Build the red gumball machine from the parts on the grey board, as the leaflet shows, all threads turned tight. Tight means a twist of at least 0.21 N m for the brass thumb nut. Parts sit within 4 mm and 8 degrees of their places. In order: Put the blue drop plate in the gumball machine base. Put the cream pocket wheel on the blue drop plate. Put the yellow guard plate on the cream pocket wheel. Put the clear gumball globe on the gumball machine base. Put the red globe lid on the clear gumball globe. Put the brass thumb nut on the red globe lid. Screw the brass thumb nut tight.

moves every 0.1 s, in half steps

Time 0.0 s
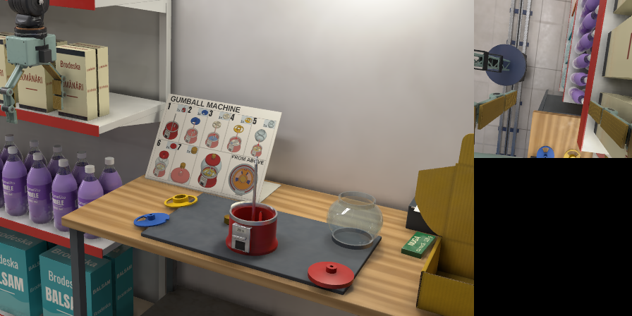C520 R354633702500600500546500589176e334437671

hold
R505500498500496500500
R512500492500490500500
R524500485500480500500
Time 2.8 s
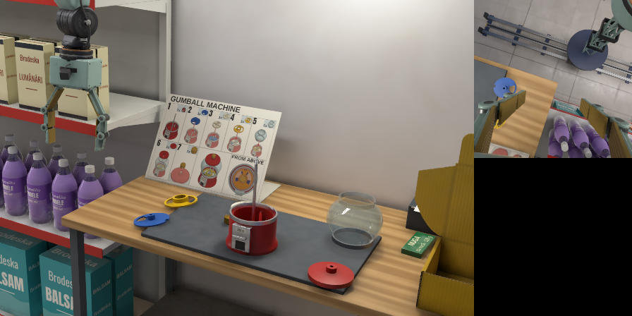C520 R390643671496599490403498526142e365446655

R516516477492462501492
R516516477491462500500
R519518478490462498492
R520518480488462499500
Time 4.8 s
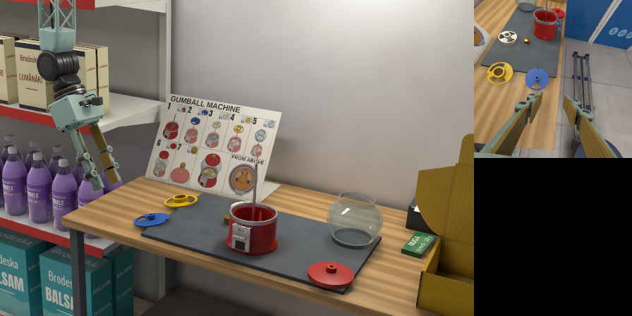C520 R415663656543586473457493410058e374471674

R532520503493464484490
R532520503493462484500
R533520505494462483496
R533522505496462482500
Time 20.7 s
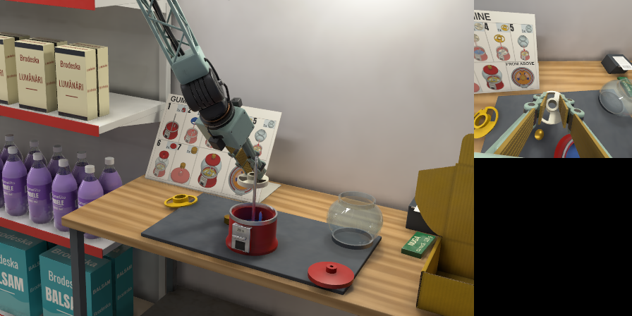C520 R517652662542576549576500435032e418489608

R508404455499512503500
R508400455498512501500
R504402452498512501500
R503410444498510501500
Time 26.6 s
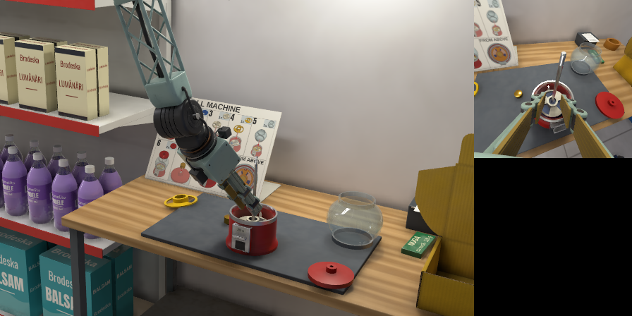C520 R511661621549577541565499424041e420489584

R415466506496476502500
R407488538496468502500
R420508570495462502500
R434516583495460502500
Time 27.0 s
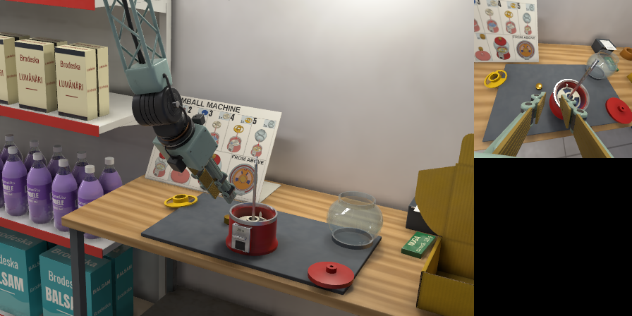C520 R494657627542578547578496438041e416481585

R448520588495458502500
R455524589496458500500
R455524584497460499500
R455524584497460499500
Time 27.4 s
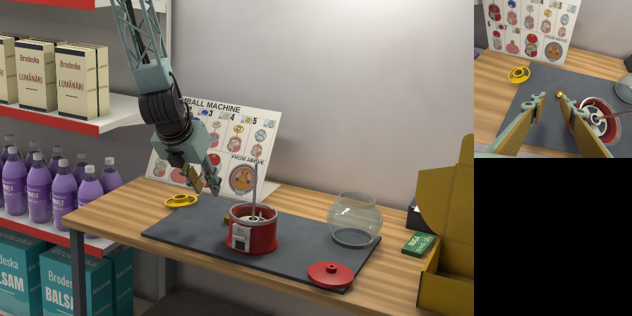C520 R484661645528580553592493462041e417483595

R454522582497460499500
R452522583497460497500
R451524586497460497500
R449526587497462497523
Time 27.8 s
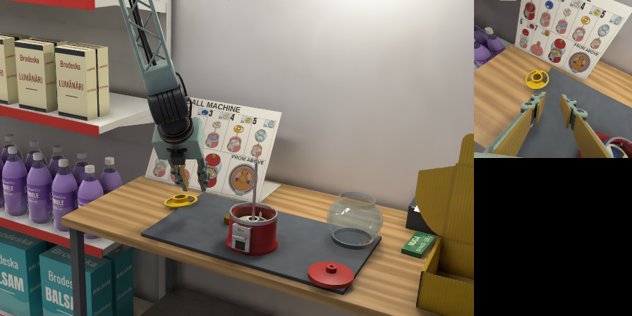C520 R474665662514581557599490490041e418488606

R451528590497464497500
R451528590498466496531
R459534580499472498500
R470536564499482498500
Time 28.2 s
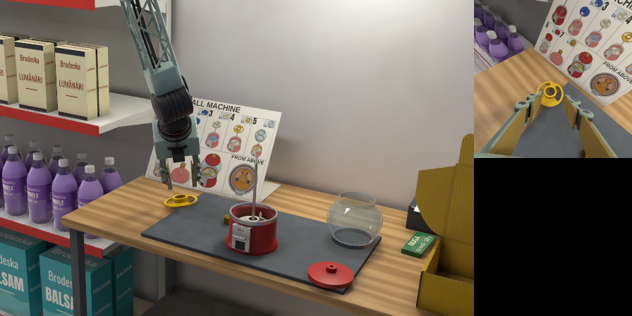C520 R465672680502583556598487514067e417494620

R485528540
R496516520502498499500
R500508504
hold
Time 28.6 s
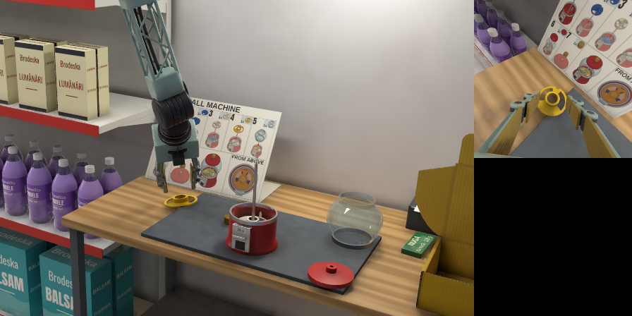C520 R463676686501583556598487518072e418498624

hold
hold
R501516513
R500532524500500500485
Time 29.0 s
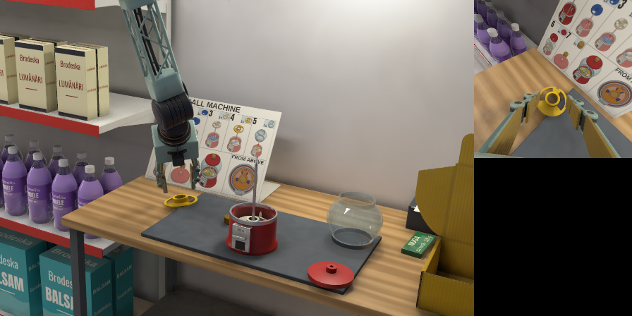C520 R463676686501582557598487518072e418499625

R501544530
R502540528
R502530519
R501520513
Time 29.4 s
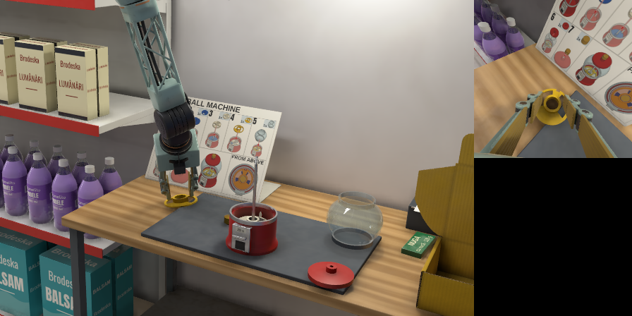C520 R463685692500582557598488518057e419507630

R501508506
hold
hold
R500500500500500500460
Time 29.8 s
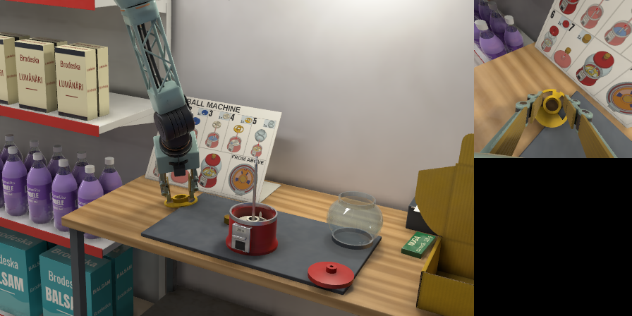C520 R463686693501582557598487518057e419508630

R500500500500500500460
R500500500500500500460
R500500500500500500460
R500500500500500500490
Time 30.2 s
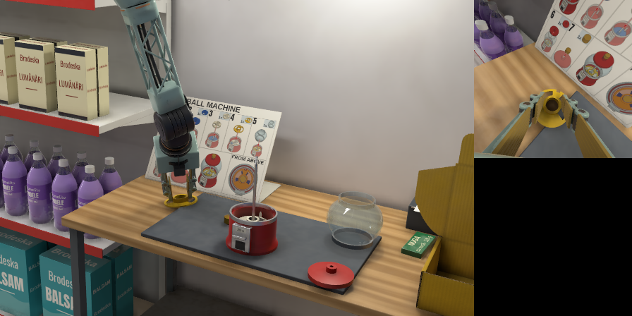C520 R463686693501582557598487518046e419508630

R500500500500500500490
R500498500500500500490
R500500500
hold
R500500500
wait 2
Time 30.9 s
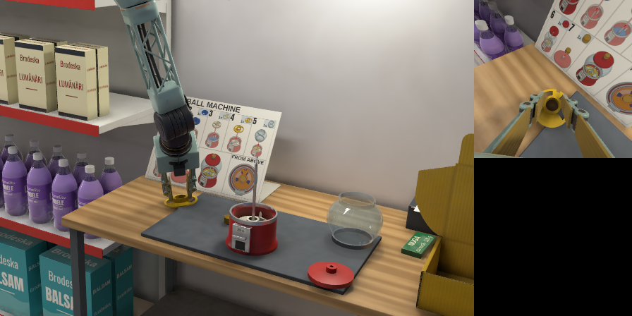C520 R463686693501582557598487518045e419508630

hold
R500492500
R502480499
R507458490
R513442481501502502500
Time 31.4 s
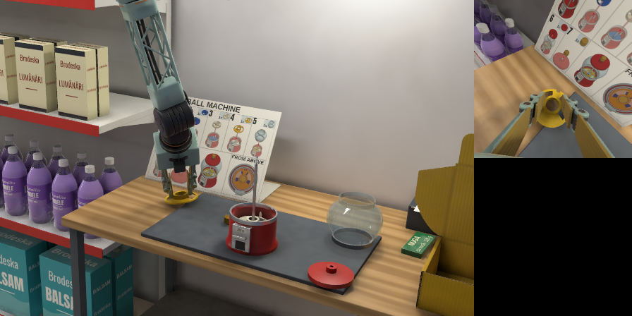C520 R464682693501582557598487517045e418504629

R527432463502504504500
R540428449502506504500
R548428436502508505500
R550428436502510505500
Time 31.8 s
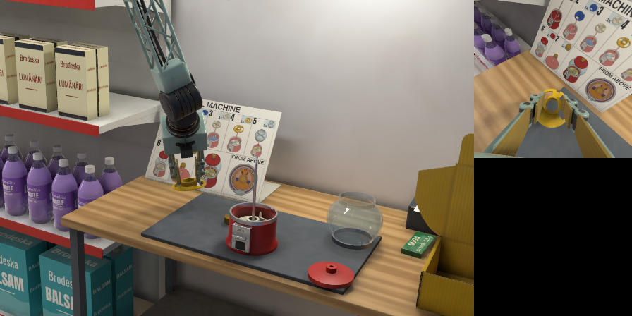C520 R471667683503582558599488512045e417493620

R552430437502510505500
R552430437502510505500
R555428438504510505500
R553428438504512505500
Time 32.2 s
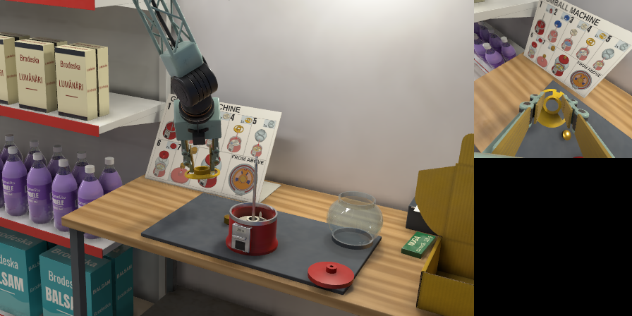C520 R482652669504581559600492505045e416485607

R554428440504512505500
R554424440504512505500
R553428438502512504500
R554430440503512503500
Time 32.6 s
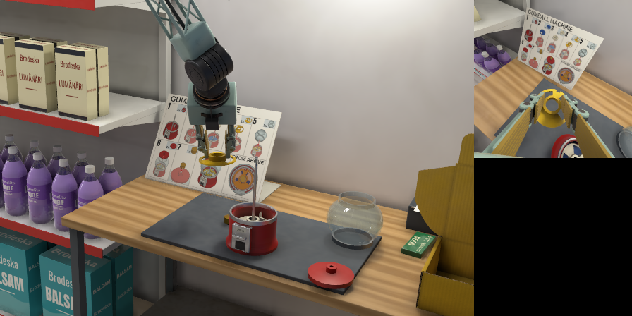C520 R493637656507579561600495496045e414477597

R555434438503512503500
R560436433504512505500
R560444429504510505500
R560452424503510503500
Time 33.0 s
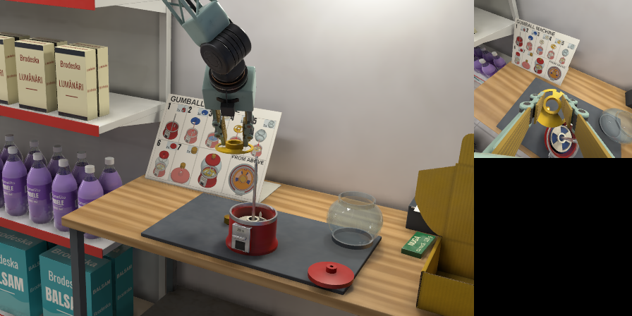C520 R504623642509578561599498488045e413474586

R561470422503510503500
R557484423503508501500
R543500441503506501500
R526510462
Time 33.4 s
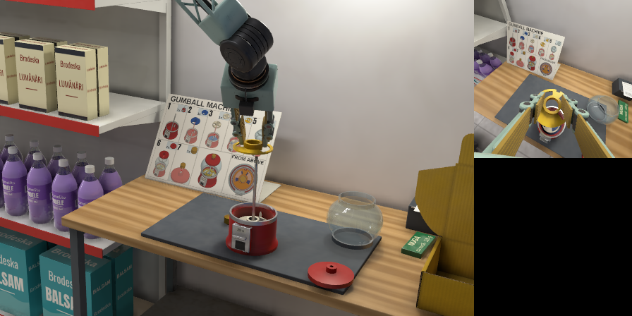C520 R515619627510578562598502483045e416479576

R514514483
R506510495
hold
R498502501499502498500
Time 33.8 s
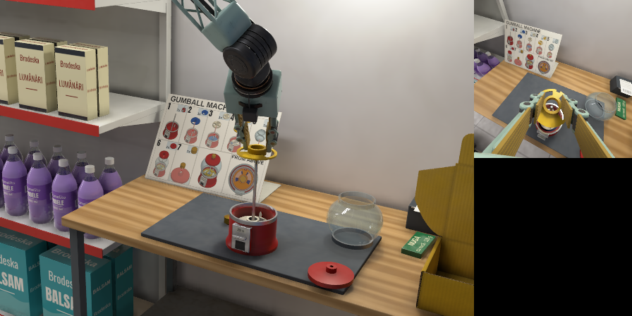C520 R517621625511577563598501482045e417481575

hold
hold
R500518500
R500538500
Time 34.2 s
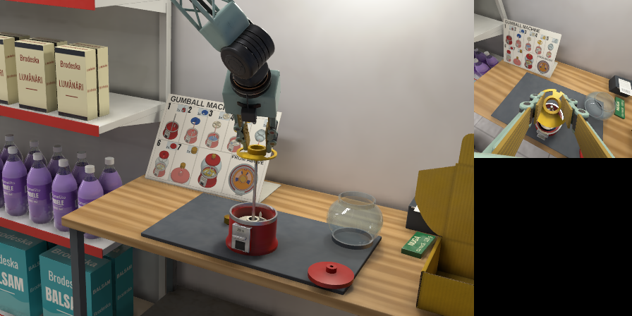C520 R517622625512577562598500481045e417481575

R502568499
R502586499
R502598499
R500600500
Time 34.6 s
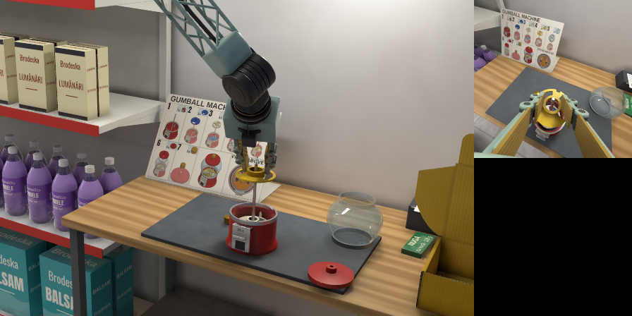C520 R517639625511577563598501482045e422493575

R499598498
R500592500
R500578500
R500560500
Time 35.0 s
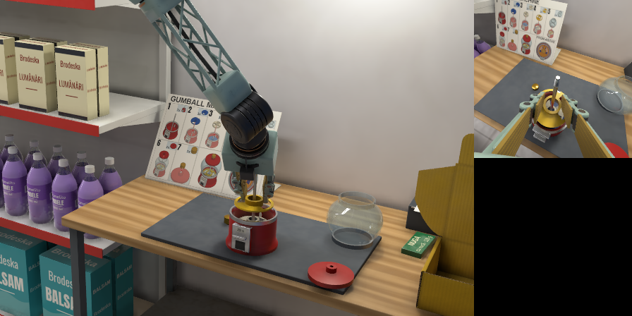C520 R517658625511577563598501482045e427506574

R499540498
R500528500499500498500
R498518501
R498512501
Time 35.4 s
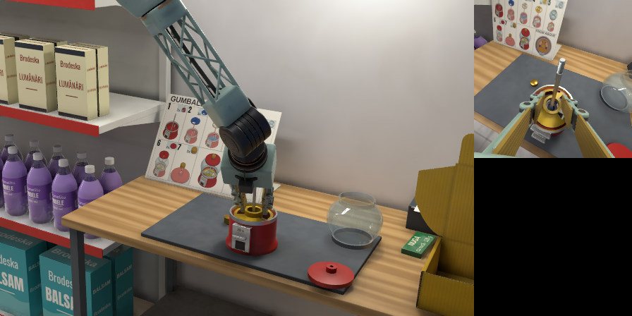C520 R517664625512577563598500482045e429511574

R500506500
hold
hold
hold
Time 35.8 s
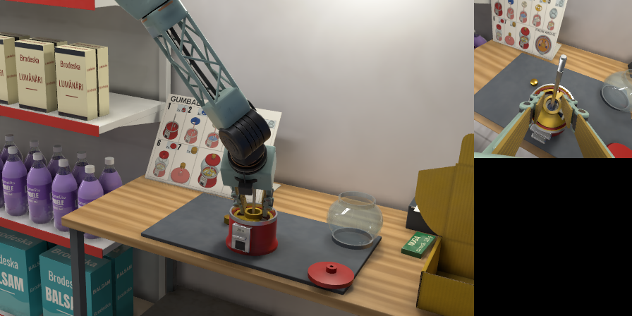C520 R517665625512577563598500482045e429512574

R500504500
R500508500
R500512500
R499514498
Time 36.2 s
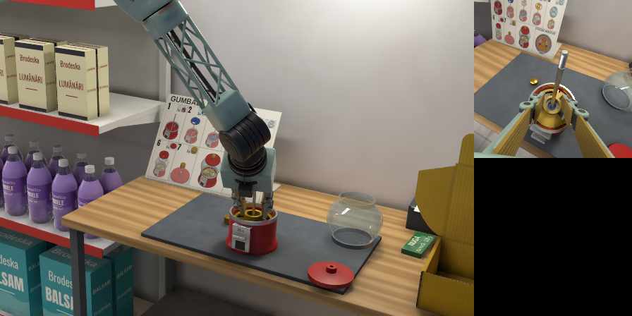C520 R517667625511577563598500482045e429513574

R499516498
R500514500
R500508500
R500504500
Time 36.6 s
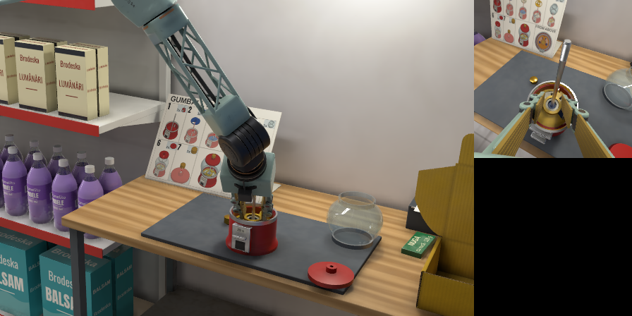C520 R517670624512577563598500482045e430515574

hold
hold
R500500500500500500510
hold
hold
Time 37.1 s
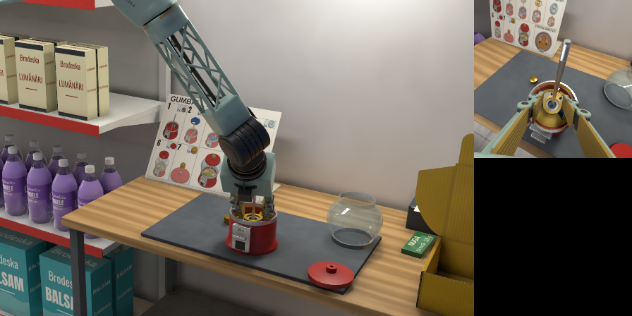C520 R517670624512577562598500482056e430515574

hold
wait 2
R499492498
R499480494
R496462476
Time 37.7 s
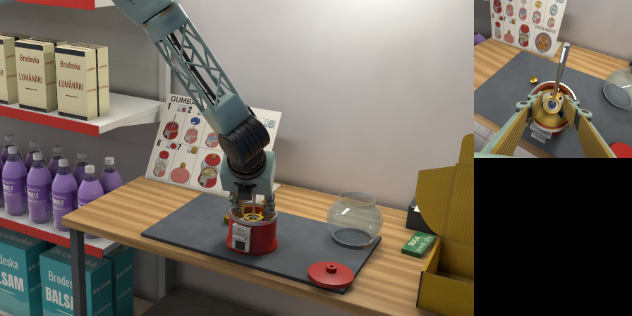C520 R517668624512577563598500481056e430514574

R495450454500500500504
R510444436504508500500
R534452430509518500528
R561470441513528499500
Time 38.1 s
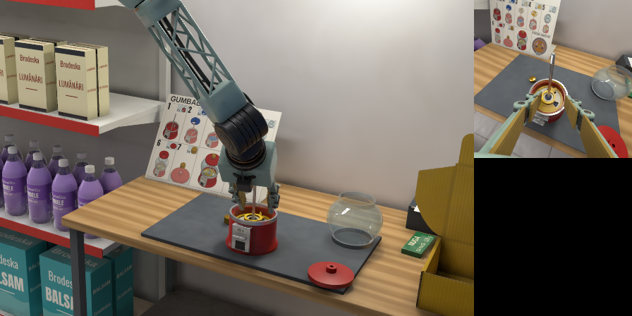C520 R518658614515576563597500477063e427506566

R577488463514534496535
R587500489515536493500
R587504507514538492529
R582504522515540489500
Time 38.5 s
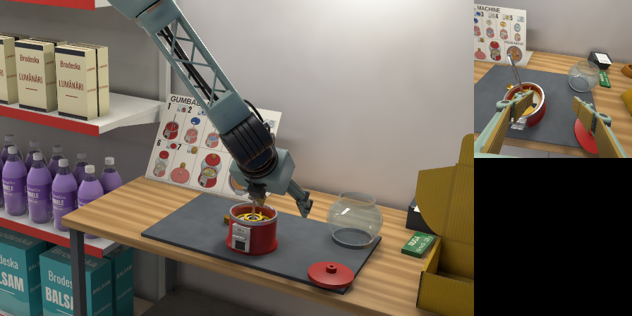C520 R536656608533569565588502453113e428511562

R580506532514540487533
R578510537511542486500
R578514541510542484535
R573522546510540484500
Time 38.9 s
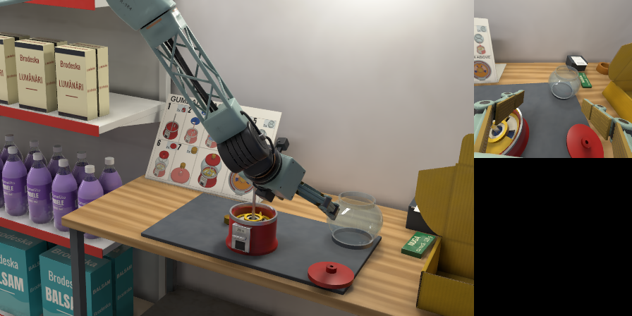C520 R552658615554560558572502431155e430517570

R572530547509538485522
R567534546507532486500
R559534543504526489500
R544526533503518492500
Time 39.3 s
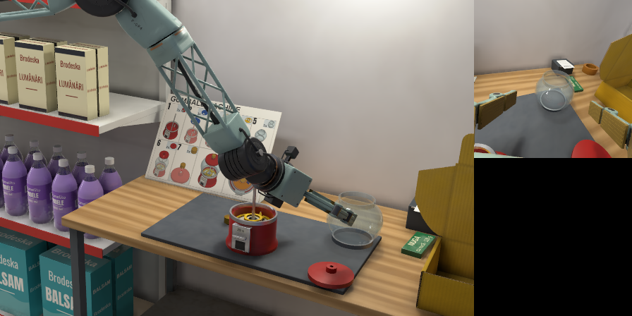C520 R566664623569553549557502418176e433528581

R524516520499510494500
R510506508
hold
hold
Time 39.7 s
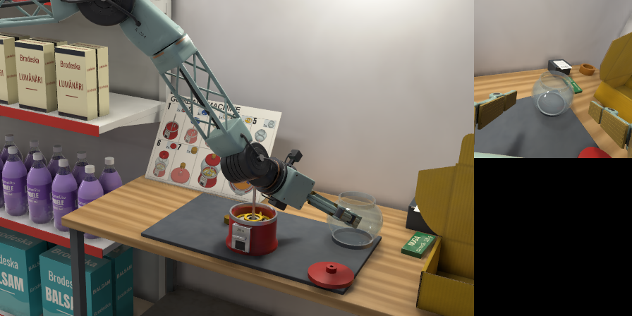C520 R570666626572552546554500416176e433531585

hold
R516510510
R531522521
R547536531
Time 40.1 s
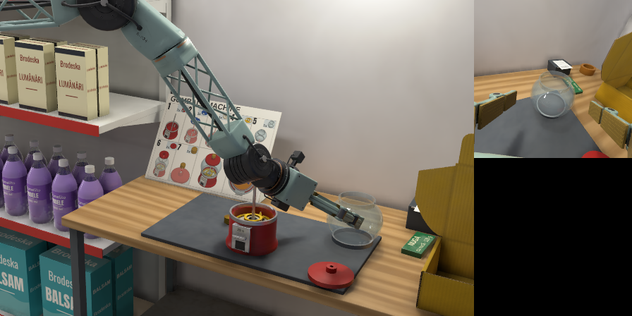C520 R573668628572552546554500416176e434536586

R553538535
R553538535
R548536533
R541526527
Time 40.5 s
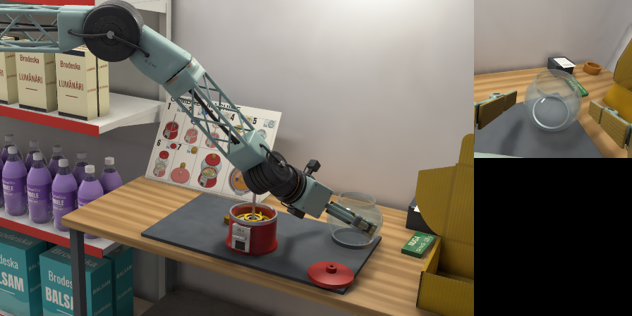C520 R583676635571553546554500416176e435553590

R533522520
R522514514
R515508509
R509504505
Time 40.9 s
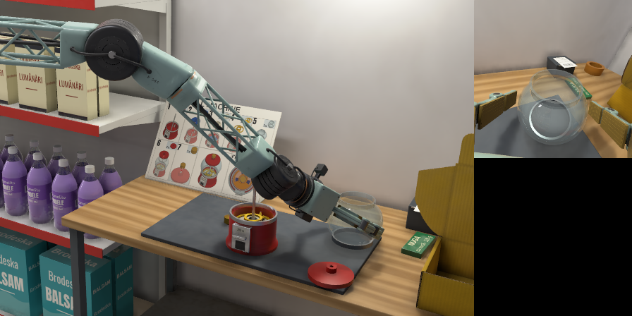C520 R588679638572552546554500416176e435562592

hold
R501500502
R501500502500500500460
R501500502500500500460
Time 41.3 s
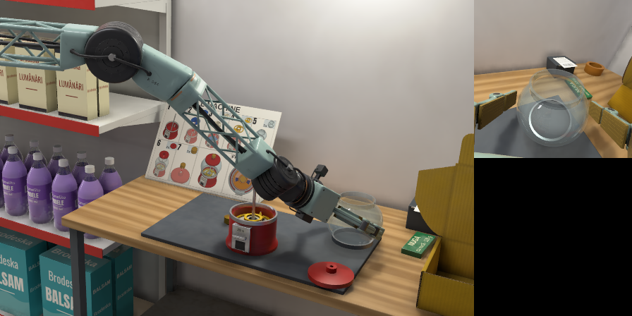C520 R589680638572552546553500415176e435563592

R500500500500500500460
R500500500500500500460
R500500500500500500460
R500500500500500500490
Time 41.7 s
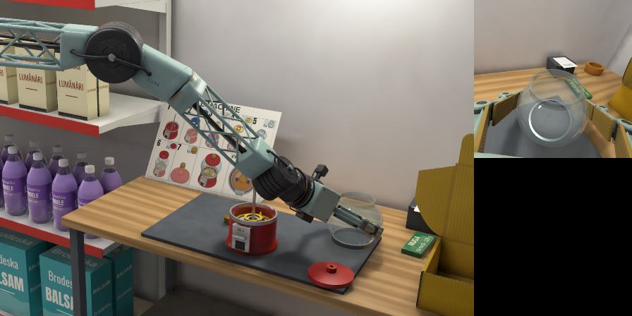C520 R589680638572552546554500416154e435563592

R500500500500500500490
R500500500500500500490
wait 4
R500492500
R500480500
R492458497500498500500
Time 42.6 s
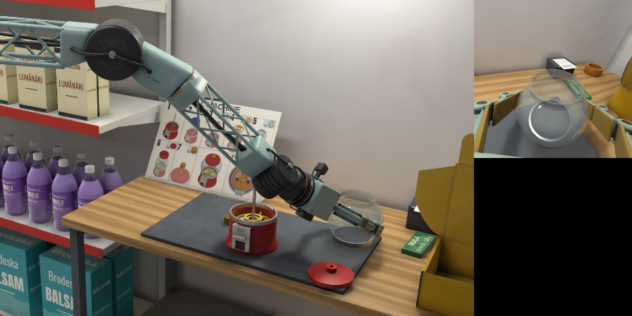C520 R589677638573551546553500415154e435561592

R478440495500496500500
R452430487501492502500
R433426482499488503500
R422424483500486504500
